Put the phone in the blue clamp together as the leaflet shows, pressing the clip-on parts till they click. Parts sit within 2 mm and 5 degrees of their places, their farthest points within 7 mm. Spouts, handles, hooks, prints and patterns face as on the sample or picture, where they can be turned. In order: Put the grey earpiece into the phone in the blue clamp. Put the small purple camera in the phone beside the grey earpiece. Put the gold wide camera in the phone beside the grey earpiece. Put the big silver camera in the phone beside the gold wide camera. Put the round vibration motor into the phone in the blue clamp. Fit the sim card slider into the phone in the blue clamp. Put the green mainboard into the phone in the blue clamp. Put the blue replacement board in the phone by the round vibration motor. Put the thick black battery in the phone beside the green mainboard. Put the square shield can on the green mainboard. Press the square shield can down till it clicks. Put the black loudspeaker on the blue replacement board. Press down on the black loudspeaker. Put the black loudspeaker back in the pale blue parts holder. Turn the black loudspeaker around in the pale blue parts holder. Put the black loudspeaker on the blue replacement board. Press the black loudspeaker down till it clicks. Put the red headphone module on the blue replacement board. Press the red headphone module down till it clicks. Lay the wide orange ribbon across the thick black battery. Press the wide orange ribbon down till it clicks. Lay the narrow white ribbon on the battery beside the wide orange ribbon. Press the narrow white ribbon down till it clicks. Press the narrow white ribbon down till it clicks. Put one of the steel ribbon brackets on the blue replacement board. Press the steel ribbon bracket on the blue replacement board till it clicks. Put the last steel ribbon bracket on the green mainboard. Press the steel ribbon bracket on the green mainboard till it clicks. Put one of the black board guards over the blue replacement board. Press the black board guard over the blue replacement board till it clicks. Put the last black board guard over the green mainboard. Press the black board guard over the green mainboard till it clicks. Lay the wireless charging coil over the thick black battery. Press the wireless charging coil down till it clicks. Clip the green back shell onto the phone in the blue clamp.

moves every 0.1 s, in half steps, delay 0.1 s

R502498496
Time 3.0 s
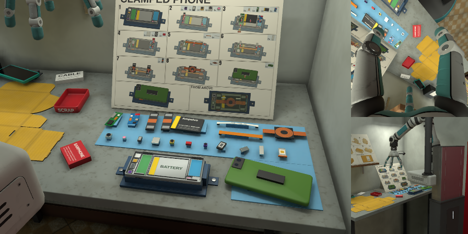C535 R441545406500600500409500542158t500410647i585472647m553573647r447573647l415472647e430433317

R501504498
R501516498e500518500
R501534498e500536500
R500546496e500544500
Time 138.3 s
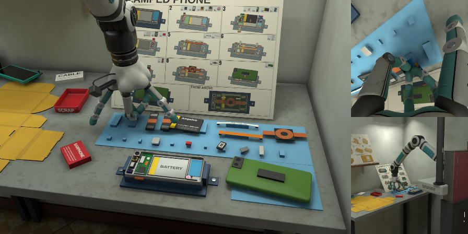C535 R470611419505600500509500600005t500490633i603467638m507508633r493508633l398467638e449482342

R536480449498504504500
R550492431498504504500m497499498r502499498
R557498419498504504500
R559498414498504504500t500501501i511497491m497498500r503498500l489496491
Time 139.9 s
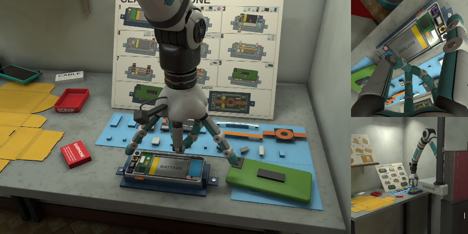C535 R498608380499600495517505598000t500493633i604466636m506506634r493505635l395466636e463470324

R456496570t500487500i505499496m506511499l495498496
R451496578503500499500i506498494
R451496580504500500500i504499496l497499497
R450494582504502500500i502499498
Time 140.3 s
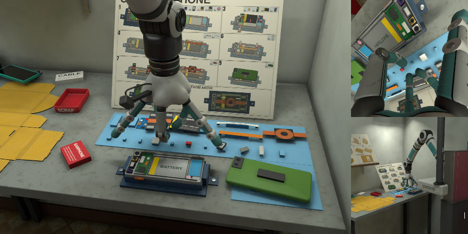C535 R489607394500600496518504598028t500478633i611464631m513518633r487517632l389464631e459473330

R451494578504502500500
R455496571
R463496557504500500500
R474496540
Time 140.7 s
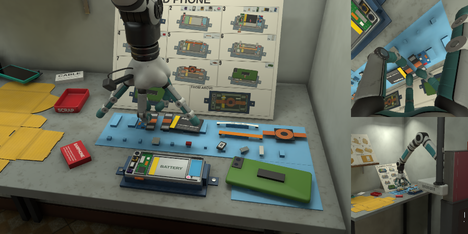C535 R479607411500600498519502598030t500477633i613463629m513518633r486518633l388464629e454479338

R484496526
R494498511
hold
hold
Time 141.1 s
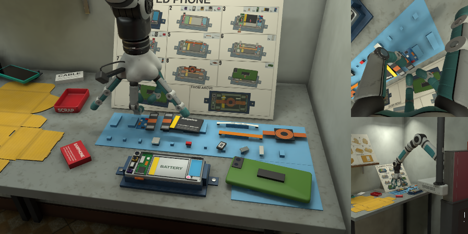C535 R475606418500600499519501598030t500477633i613463629m513518633r486518633l388464629e452481341

hold
hold
R500490496500504500500t500498500m502502500r499502500
R499482493500510500500t500494500m504505500r497505500
R495486488498520499500t500491500m506507500r495508500
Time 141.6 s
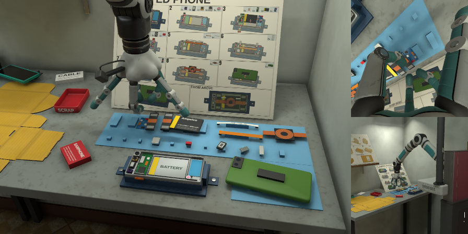C535 R475605418500600500521500598032t500476633i613463629m514519633r486519633l388464629e452481340

R490494481496534498500t500490504m506509504r493509504
R485498474495548497500t500490508m507509508r493510508
R485498469493556496500t500491511m507510512r493510512
R484498466493560496500t500491510
